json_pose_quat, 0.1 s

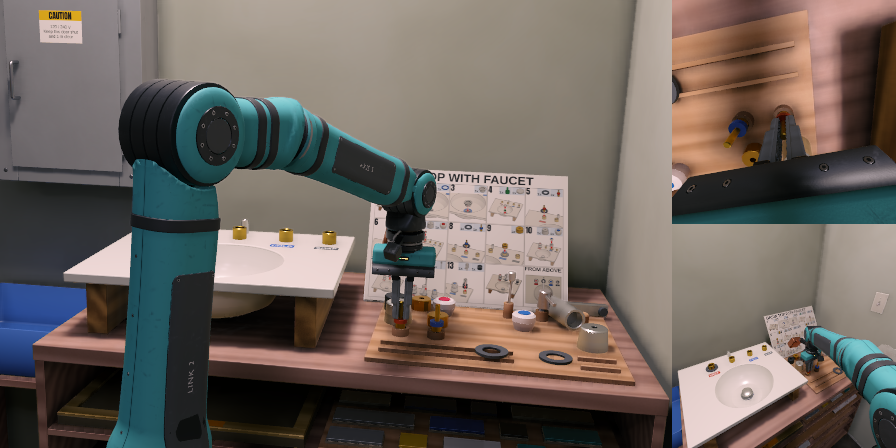R 524 -347 873, 0 1 -100, 13 99 1, 8. Base. Camera -841 -192 1328, 98 -2 -21, -2 -100 3
{"arm": {"position": [0.524, -0.347, 0.873], "rotation": [0.001, 0.064, 0.998, 0.003], "gripper": 0.008}, "base": [0.000, 0.000, 0.000]}

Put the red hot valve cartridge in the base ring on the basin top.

{"arm": {"position": [0.524, -0.348, 0.878], "rotation": [0.001, 0.064, 0.998, 0.004], "gripper": 0.000}}
